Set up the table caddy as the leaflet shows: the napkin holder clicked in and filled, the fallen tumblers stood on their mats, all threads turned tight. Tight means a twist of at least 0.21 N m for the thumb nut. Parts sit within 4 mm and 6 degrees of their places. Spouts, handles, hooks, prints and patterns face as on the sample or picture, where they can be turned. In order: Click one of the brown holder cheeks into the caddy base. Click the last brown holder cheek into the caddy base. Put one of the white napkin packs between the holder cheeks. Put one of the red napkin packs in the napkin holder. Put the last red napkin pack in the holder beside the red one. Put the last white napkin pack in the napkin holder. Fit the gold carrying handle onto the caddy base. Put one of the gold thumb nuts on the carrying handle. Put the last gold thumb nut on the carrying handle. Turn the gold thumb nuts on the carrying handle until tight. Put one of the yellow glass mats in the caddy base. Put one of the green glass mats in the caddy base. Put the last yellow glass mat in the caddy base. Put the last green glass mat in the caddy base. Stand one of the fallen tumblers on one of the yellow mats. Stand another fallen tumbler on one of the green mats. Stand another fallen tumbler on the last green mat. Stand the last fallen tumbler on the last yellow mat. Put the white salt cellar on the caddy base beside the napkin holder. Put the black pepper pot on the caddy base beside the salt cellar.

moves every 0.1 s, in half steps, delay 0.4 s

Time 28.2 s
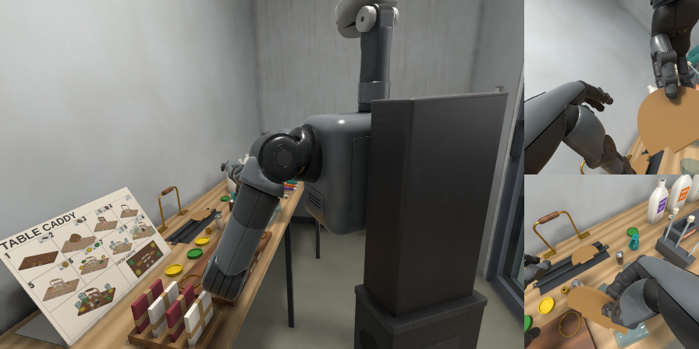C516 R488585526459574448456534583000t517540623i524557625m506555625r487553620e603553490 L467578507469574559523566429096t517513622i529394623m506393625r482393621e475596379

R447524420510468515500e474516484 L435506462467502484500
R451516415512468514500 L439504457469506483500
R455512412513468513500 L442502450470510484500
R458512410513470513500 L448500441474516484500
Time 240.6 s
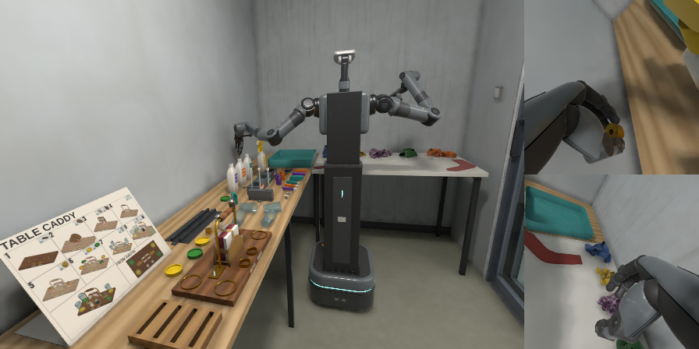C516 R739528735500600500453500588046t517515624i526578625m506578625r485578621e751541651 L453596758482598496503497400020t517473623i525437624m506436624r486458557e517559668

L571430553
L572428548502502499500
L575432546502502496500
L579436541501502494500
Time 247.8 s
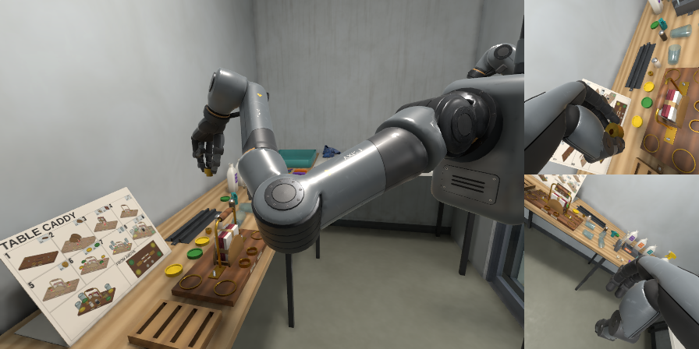C516 R676528497500600500410500543046t517515624i526578625m506578625r485578621e736541437 L465542421488598486562497422020t517473624i525437625m506436624r486458557e508542338

B483500506
Lt500492498m500503499 B488500504
B492500504
B496500503
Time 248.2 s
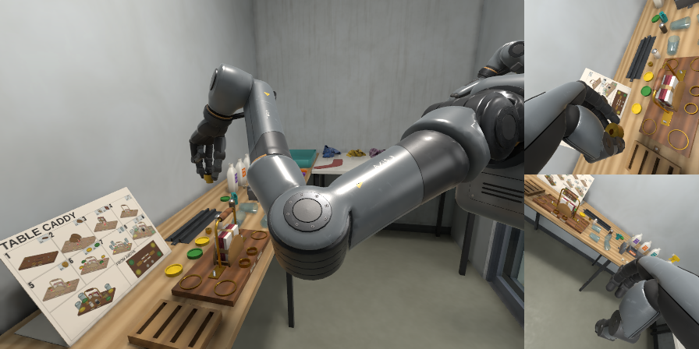C516 R678528487500600500409500541046t517515624i526578625m506578625r485578621e738541428 L468542407489598486564497423020t517473624i525437625m506436624r486458557e513542324

B500500505
B508500511
B518500522
R496502505 L497500502 B527501535
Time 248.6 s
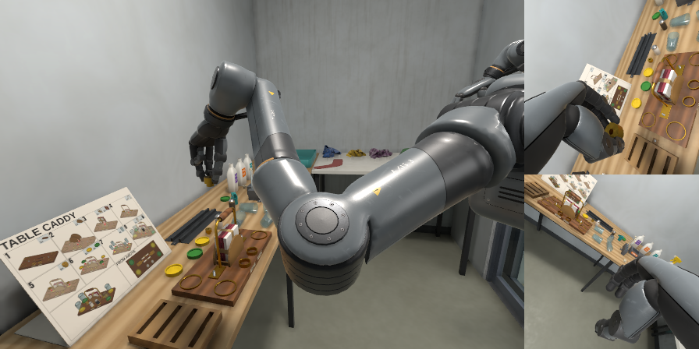C516 R678528483500600500409500541046t517515624i526578625m506578625r485578621e740541424 L469542401489598486564497424020t516473623i525437625m506435624r486458557e515542317

B535502547
R490502507 B544502556
L494504499 B551503562
B557504569
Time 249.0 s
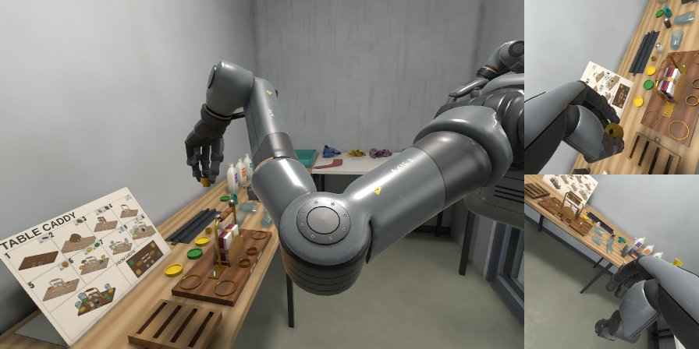C516 R673528488499600501407499538046t517515624i526578625m506578625r485578621e737541429 L466541399489598486567497426020t516473623i525437625m506435624r486458557e515542317

B561505575
B566505577
L497502499 B568506580
B570506582
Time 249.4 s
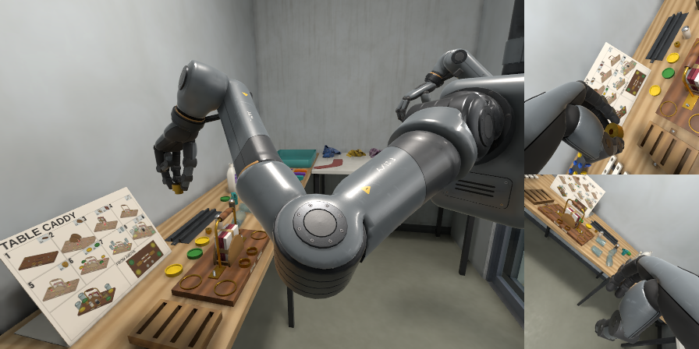C516 R640528510499600500402500522046t517515624i526578625m506578625r485578621e716541459 L451542389492598484578497438020t516473623i525437625m506435624r486458557e513542316

B570506582
R498498497 L499500496 B569506578
B566506575
B563505570
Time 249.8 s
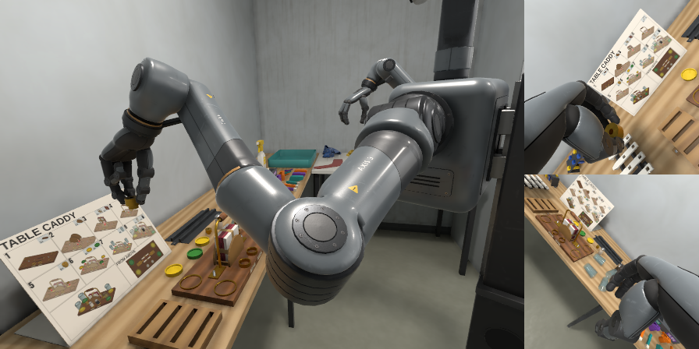C516 R589528532500600500400500499046t517515624i526578625m506578625r485578621e676541499 L434542370496598482590496457020t516473623i525437625m506435624r486458557e512542313

B558504563
L502498499 B552504557
B545503551
L504498499 B537503541
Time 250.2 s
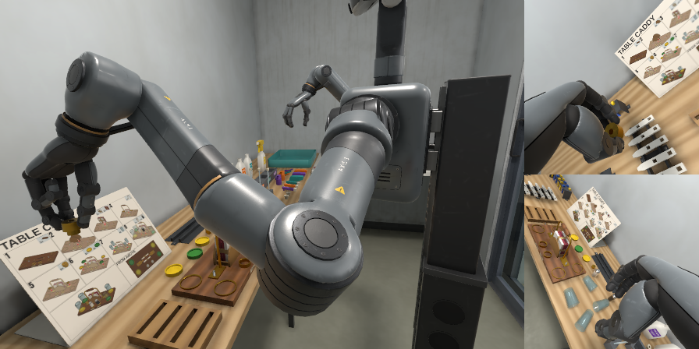C516 R533528541500600500403500475046t517515624i526578625m506578625r485578621e625541530 L421542346500598482598496480020t516473623i525437625m506435624r486458557e510542310

R508498497 B528502530
B520502520
R510498500 L506496501 B511501509
R509498503
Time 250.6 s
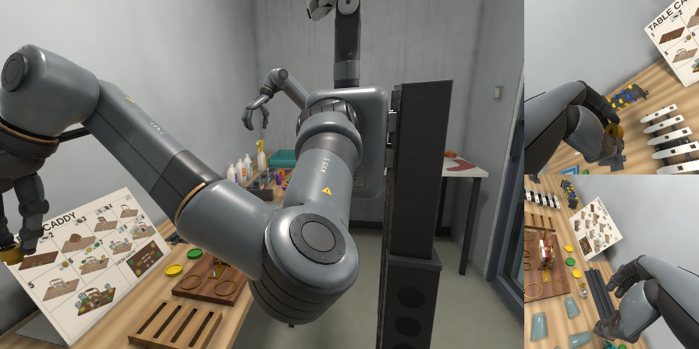C516 R492528540500600500409500459046t517515624i526578625m506578625r485578621e582541545 L414542329503598482600496497020t516473623i525437625m506435624r486458557e509542308

R507498503 L504496502
hold
hold
hold
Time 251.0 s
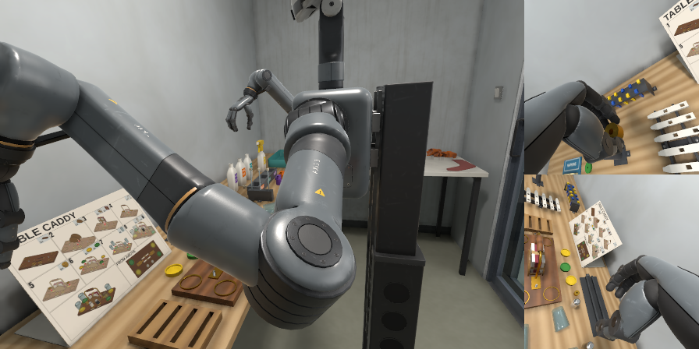C516 R479528538500600500411500454046t517515624i526578625m506578625r485578621e564541549 L412542323504598483600496502020t516473623i525437625m506435624r486458557e508542307

hold
hold
Lt502493498
hold
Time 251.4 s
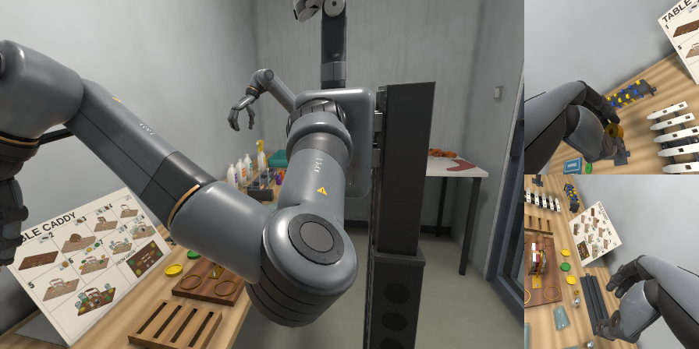C516 R480528538500600500411500454046t517515624i526578625m506578625r485578621e565541549 L412542324504598482600497502020t516473623i525437625m506435624r486458557e507542307

hold
L502508521502502496500 B500500500
L506518544504504492500
L510530571508508490500
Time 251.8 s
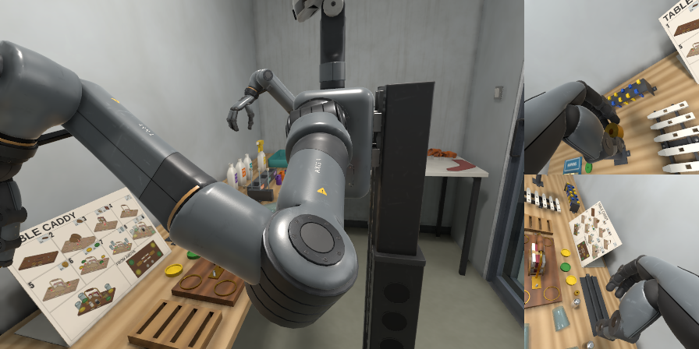C516 R480528538500600500411500454046t517515624i526578625m506578625r485578621e564541549 L413542323504598482600496503020t517473623i525437625m506435624r486458557e508542307

L511540590511510488500
L508546596511512485500
L505548596511514488500
L502548595510516490500
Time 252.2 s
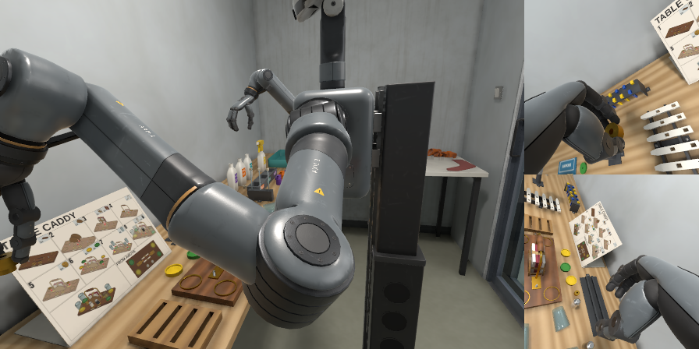C516 R479528538500600500411500454046t517515624i526578625m506578625r485578621e564541549 L414545329507599484600493501020t517473623i525437625m506435624r486458557e507542307

L501548597512516492500
L502546598512518492500
L504544601510520493500
L507538602509520496500
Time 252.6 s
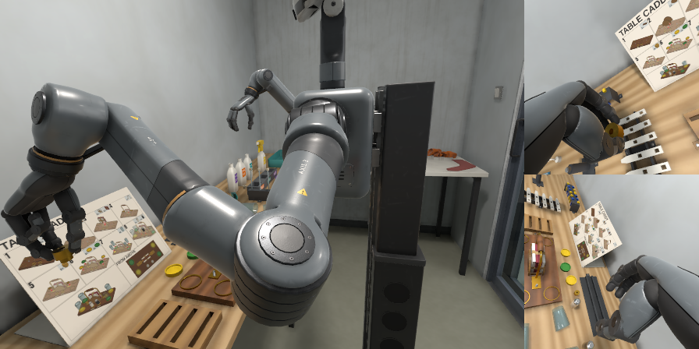C516 R480528538500600500411500454046t517515624i526578625m506578625r485578621e564541549 L416555350516598491598483490020t517473623i525437625m506435624r486458557e503543309

L507534602511520498500
L512530603510520500500
L515526604508520502500
L519522606507520503500
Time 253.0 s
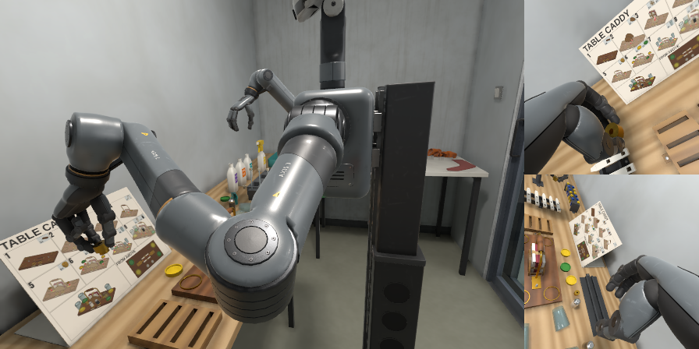C516 R480528538500600500411500454046t517515624i526578625m506578625r485578621e564541549 L416565371520598495595479476020t517473623i525437625m506435624r486458557e496545313

L522516606507520503500
L526512606506522505500
L529508606506522505500
L532504604505520507500
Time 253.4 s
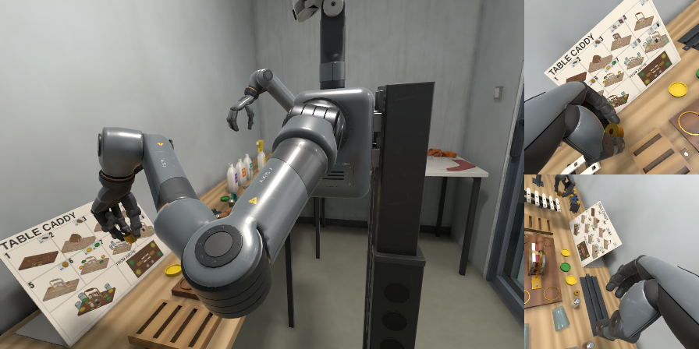C516 R480528538500600500411500454046t517515624i526578625m506578625r485578621e564541549 L419571393520598497590480461020t517473623i525437625m506435624r486458557e489549319

L537502603505520507500
L541500603503520508500
L543496602503520508500
L546494599501520509500
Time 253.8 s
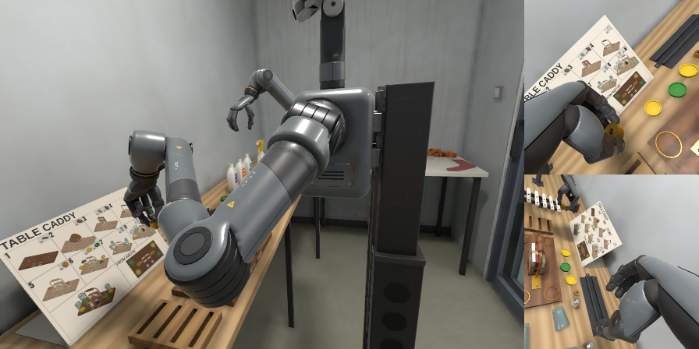C516 R480528538500600500411500454046t517515624i526578625m506578625r485578621e564541549 L424574413517598498584484448020t517473623i525437625m506435624r486458557e480553328

L549494597501520509500
L553494595501520509500
L556496592500520510500
L561496592499520513500
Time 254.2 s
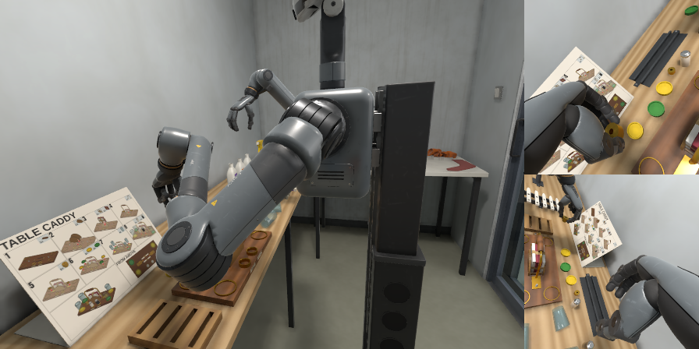C516 R480528538500600500411500454046t517515624i526578625m506578625r485578621e564541549 L434574438511599497575490434020t517473623i525437625m506435624r486458557e472557340

L564498590499520513500
L568504585498520511500
L573512578495520511500t500493499m500503500
L578524568493518512500
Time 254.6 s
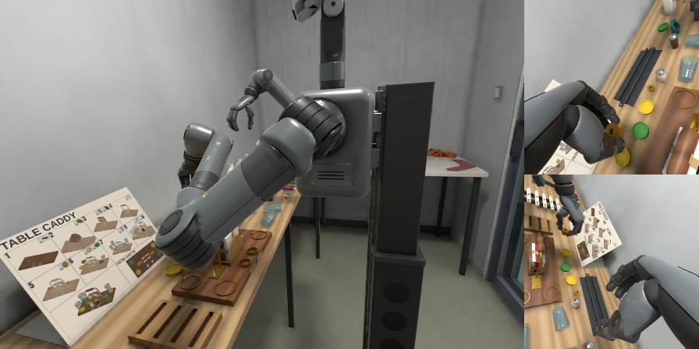C516 R480528538500600500411500454046t517515624i526578625m506578625r485578621e564541549 L445573458503600495565495424020t517473623i525437625m506435624r486458557e466558356

L580532557493518512500
L566534537494514509500
L547530519496510505500
L523518506
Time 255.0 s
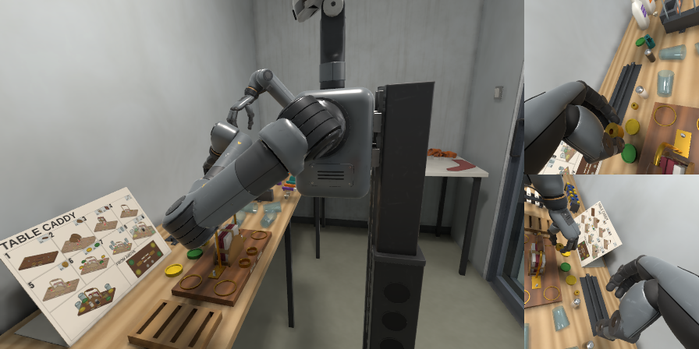C516 R480528538500600500411500454046t517515624i526578625m506578625r485578621e564541549 L459575476493599492553497415020t517473623i525437625m506435625r486458557e462558373

L507506500
hold
hold
L502520506505496497500
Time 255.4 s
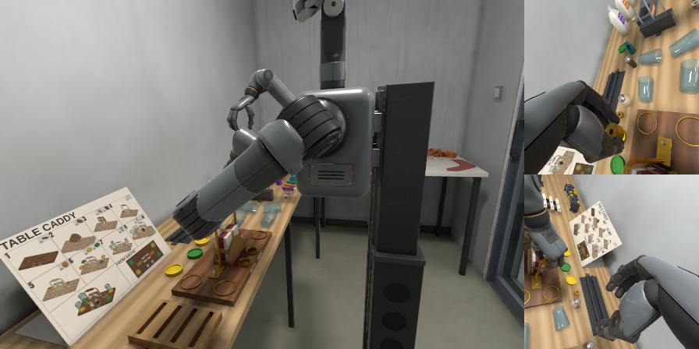C516 R480528538500600500411500454046t517515624i526578625m506578625r485578621e564541549 L472582483486598489546496411020t516473623i525437625m506435625r486458557e464560383

L501542512510492493500
L497568514512482492500e523528487
L493586512510474493500e528532491
L495592503503470498500
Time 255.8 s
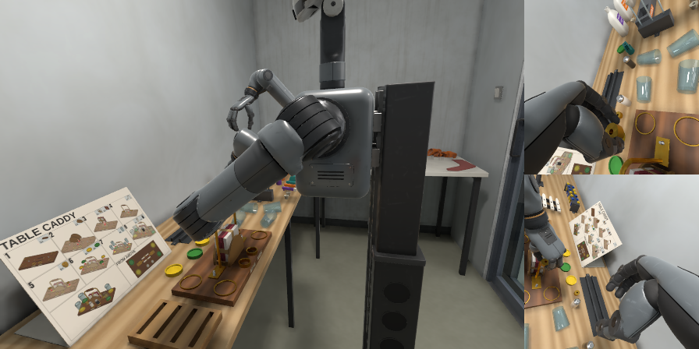C516 R480528538500600500411500454046t517515624i526578625m506578625r485578621e564541549 L472582483487599490546497411020t516473623i525437625m506435625r486458557e464560383

L501586497495470503500
L507574488489472505500
L508560483487476506500
L505548487491486504500
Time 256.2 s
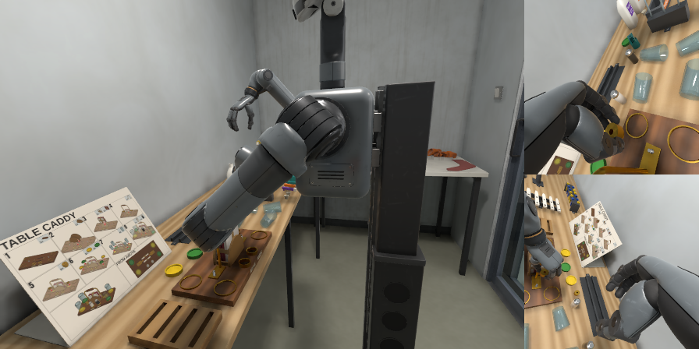C516 R480528538500600500411500454046t517515624i526578625m506578625r485578621e564541549 L471598486493600495558500419020t516473623i525437625m506435625r486458557e468566381

L502538496
L500522500
Lm500504498
L502500499
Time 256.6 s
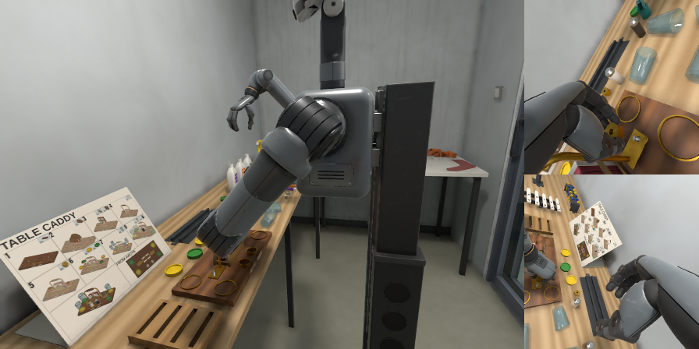C516 R480528538500600500411500454046t517515624i526578625m506578625r485578621e564541549 L472613483491599486573497432020t516473623i525437625m506435625r486458557e475572384

hold
hold
L503510501503500501500
L504522502504500502500e499502496
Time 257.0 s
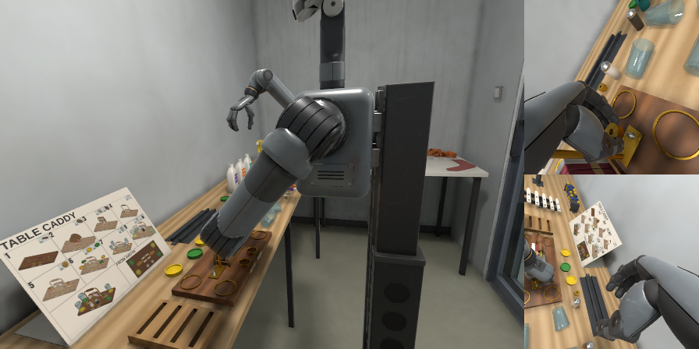C516 R480528538500600500411500454046t517515624i526578625m506578625r485578621e564541549 L472617483491598485573496432020t516473623i525437625m506436625r486458557e476573384

L503524501504500502500
L501518502
L502518499
L500516500
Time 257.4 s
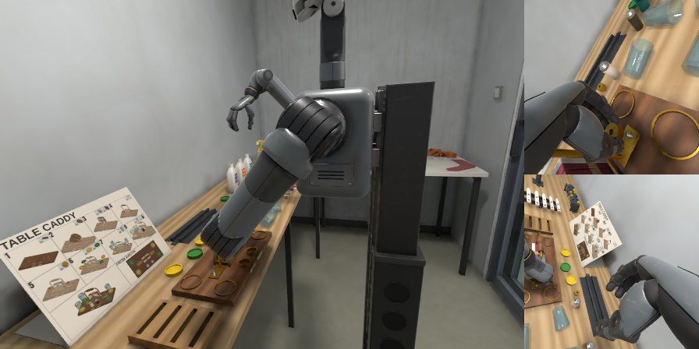C516 R480528538500600500411500454046t517515624i526578625m506578625r485578621e564541549 L473619483491599486573497432020t516473623i525437625m506436625r486458557e477573384

L500510500
hold
hold
Rt500499500i500501501
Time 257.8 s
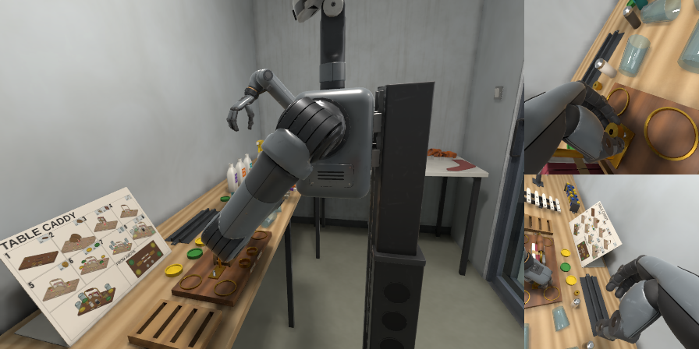C516 R480528538500600500411500454046t517515624i526578625m506578625r485578621e564541549 L473623483490599488573499432020t516473623i525437625m506436625r486458557e477574383

Rt500493501i501508502m500504501r500494498 Lt502493498
Rt500483501i502518501m500514501r502478488
Rt500477499i502520499m500523500r502466469
Rt500479497i502518497m500523499r502471456
Ri501511497r501485463
Rm500507499
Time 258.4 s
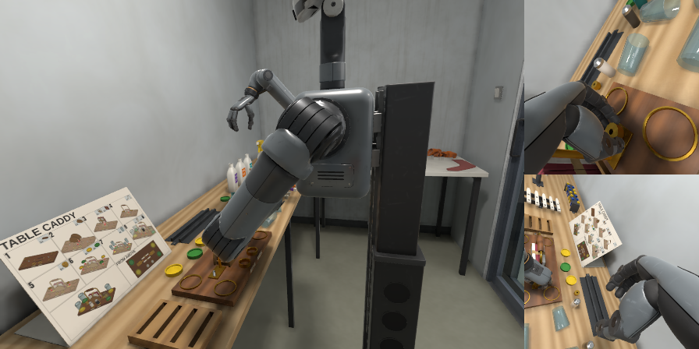C516 R480528538500600500411500454050t517514624i527581626m506579625r485577621e564541549 L473624483490599488573499432020t516473623i525437625m506435625r486458557e477574383

Rr500498493
Rr500500495
hold
Rr500501498 Lt501497499i500502499m500502499
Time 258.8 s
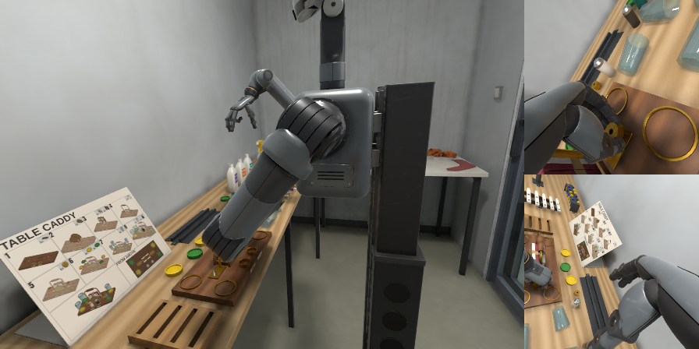C516 R480528538500600500411500454096t516489622i529604624m506605625r487541576e564541549 L473624483490599488573499432019t517472623i525437625m506435625r486458557e477574383

Lt499500500i500501500m500501500
Lt500501500i500499500m500499500
Lt500502500i500498500m500498500
Lt500502500i500498500m500497500
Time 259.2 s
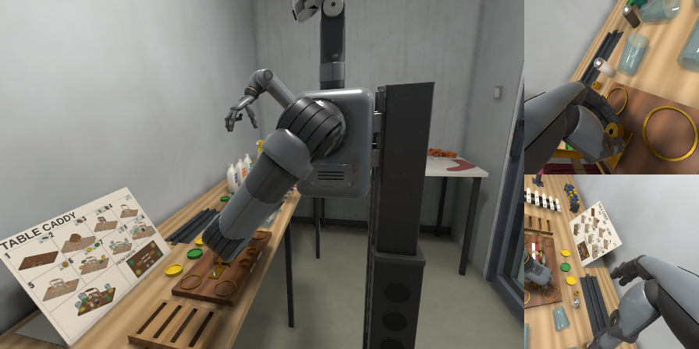C516 R480528538500600500411500454096t516487622i529606623m506607625r487540567e564541549 L473624483490599488573499432019t517472623i525437625m506435625r486458557e477574383

Lt500503500i500497500m500497500
Lt500504500i501492500m500495500r500501504
Li501493500r500501505
Li500496500r500501505
Lr500501505
R495510496497504499500t500505502i499489502m500494500 L500490500r500501505
R486532490493510500500t500511502i498484502m500489500 L499472498
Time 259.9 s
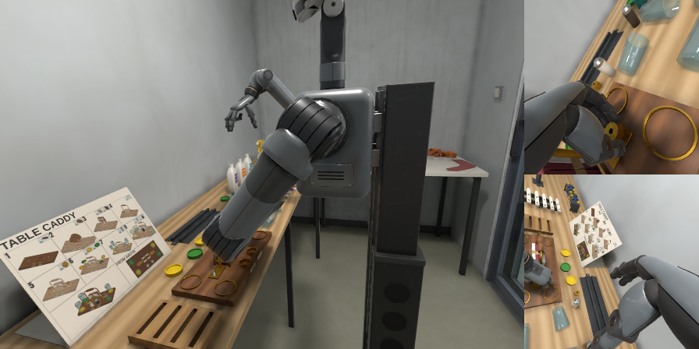C516 R480528538500600500411500454096t516487622i529606623m506607624r487540567e564541549 L473624483490599488573499432031t517477623i526430625m506430625r487458559e477574383

R473556485487518499500t500511502i499485501m500488500 L496460501499500498500
R462580480484524499500t500510500i499489500m500488500 L490456507496498498500
R456592474484528499500t500511500i499489500m500488500 L480458514492496496500
R455596473484528499500t500510500i499488500m500488500 L467462515487494492500e483478536
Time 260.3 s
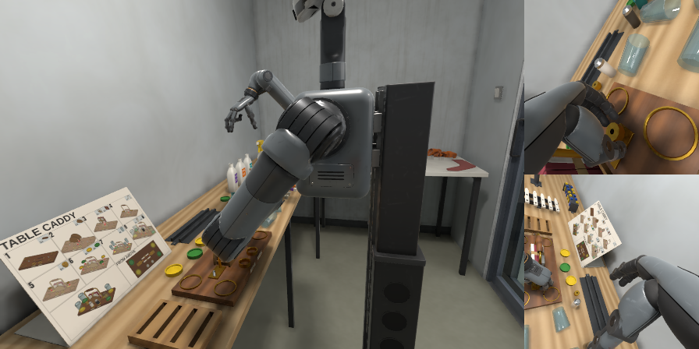C516 R479530538500600498410499456096t516489623i528600624m506604624r487540567e564542549 L473623483490599487573499432034t517479623i526428625m506428625r487460566e477574383

R456598472486526497500t500512500i500496500m500488500 L452460511484496487500
R454598471489526498500t500511500i500495500m500494500 L432452500480496482500
R452598470492524498500t500509500m500495500 L422452478483498475500e464460508
R454598471493522497500t500503500m500496500 L420458451488502472500e461464471
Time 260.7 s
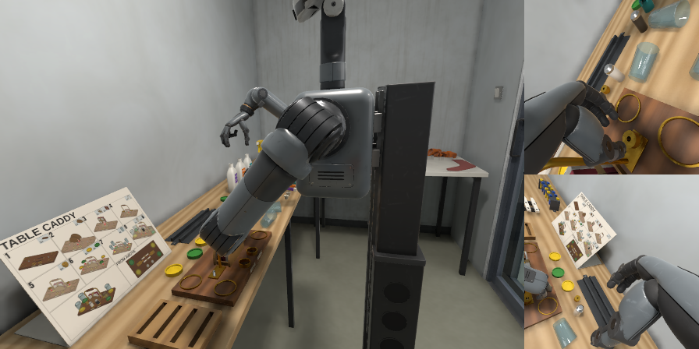C516 R471547533500599487404497473065t517504624i527583625m506588625r487540567e567549546 L470614485493598483575494434034t517479623i526428625m506428625r487460566e476572386

R455598470496520498500t500499500m500499500 L426468424494506473500e468478439
R454596468497516499500t500504499i500497499m500497499r500500499 L438474409500508476500
R454596468497514499500t500502500i500500499m500499500r500501500 L447478401505510479500
R454598468500512500500t500505500i500498500m500497500r500500499 L454480398508510483500
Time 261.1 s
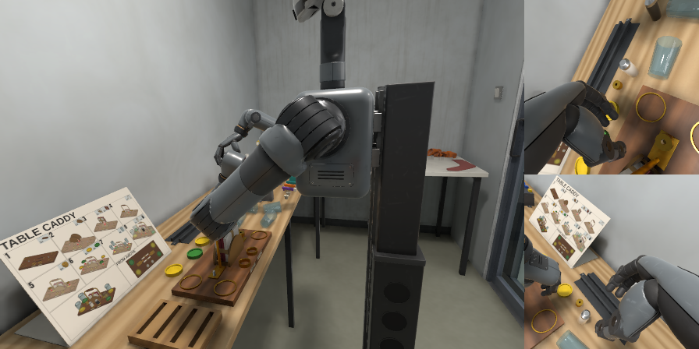C516 R461568527499598479400498491045t517516624i526577625m506578625r487540567e568556541 L456604482508595471573475437034t517479623i526428625m506428625r487460567e470565391

R455598470501510502500t500499500i500501500m500500501r500500501 L459482395508510487500
R454598471t500499500m500501500 L464480394509510489500
R454596471502504503500 L468478393512512492500
R455596470505500504500 L473478393511512495500
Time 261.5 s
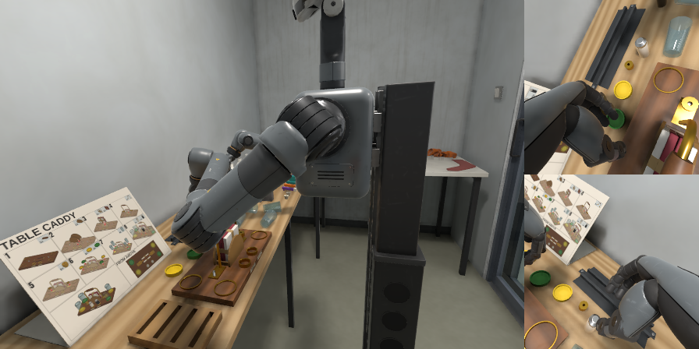C516 R452586521499597477400499501040t517518623i526575624m506576624r487540566e564563537 L445599466521593470565464433034t517479623i526428625m506428625r487460567e465562375

R460586474 L474476392512510497500
R469566480503498505500 L477472392513510498500
R480540489 L480472393513508501500
R492518496 L483472393512508504500
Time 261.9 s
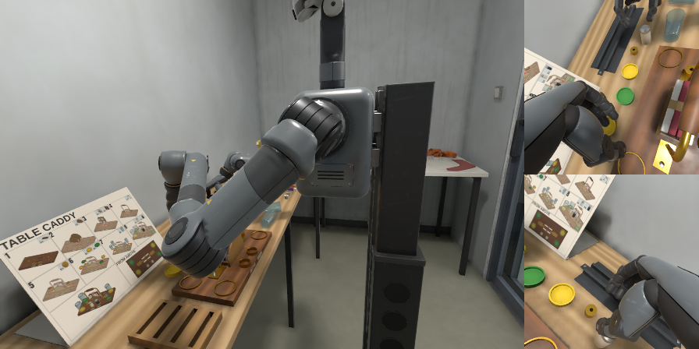C516 R441609514497597478400498506041t517518624i526575624m506576624r487540567e557571530 L436594440526594476555465424034t517479623i526428625m506428625r487460567e468561354

L485470394512508507500
L488470394512508507500
L489474396511506509500
L491476395512504514500
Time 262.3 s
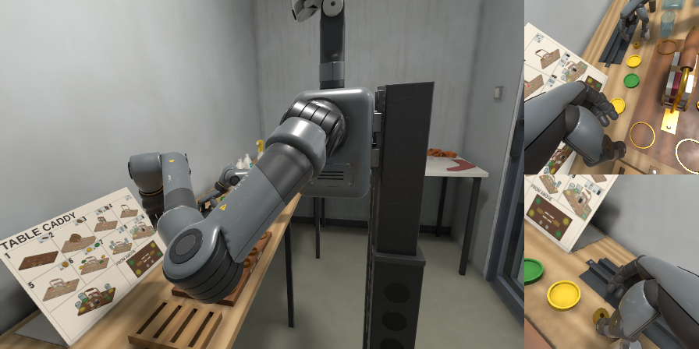C516 R435622510495598480400496505041t517518624i526575624m506576624r487540567e552575525 L431588418525596484550473417034t517479623i526428625m506428625r487460567e477557334

L494480395511502517500
L498486395509502520500
L500492405506502520500
L501498424504500517500
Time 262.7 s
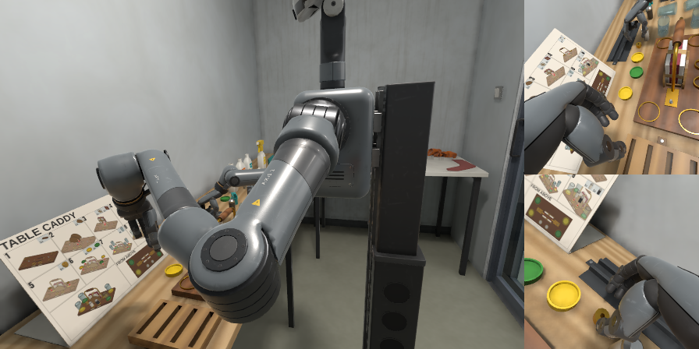C516 R435622510495598480400496505041t517518624i526575624m506576624r487540567e552576524 L429582396517598492546485413034t517479623i526428625m506428625r487460567e491550318

L499502452502498511500
L498502479
hold
hold
